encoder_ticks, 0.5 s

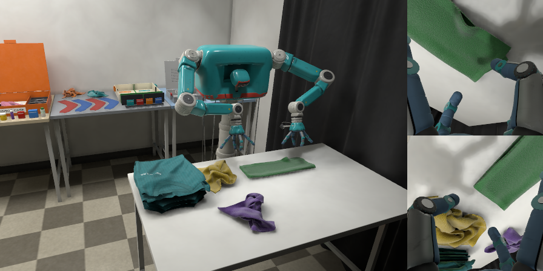R joints 50 25 -87 111 29 -86 99, 333 -67 913, 34 1 -94, 94 1 34, 60, tips 0 -37 123, 96 0 108, 0 37 123, -96 0 108. L joints 39 65 -80 121 31 -62 81, 357 298 912, 34 0 -94, -94 0 -34, 60, tips 0 36 123, 96 0 108, 0 -37 123, -91 0 113. Torso joints 625. Base. Camera 1731 -682 1615, -88 26 -39, 27 96 3
2622,2337,1059,3311,2383,1072,3177,60,0,-37,123,96,0,108,0,37,123,-96,0,108,2496,2789,1135,3430,2396,1344,2971,60,0,36,123,96,0,108,0,-37,123,-91,0,113,625,0,0,2048

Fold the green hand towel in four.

2622,2337,1058,3315,2381,1068,3179,60,0,-37,123,96,0,108,0,37,123,-97,0,108,2494,2793,1135,3436,2393,1343,2973,59,0,36,123,97,0,108,0,-36,123,-94,0,110,625,31,4,1966
